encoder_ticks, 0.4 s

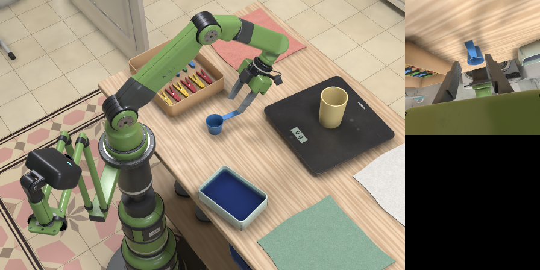R joints -34 49 81 -33 103 -33, 296 198 930, -47 -34 -82, 59 -81 0, 51. Camera 450 -1051 2369, -13 61 -78, 99 16 -4
1656,2606,2968,1673,3217,1671,51

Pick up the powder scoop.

1655,2638,3023,1723,3103,1723,31
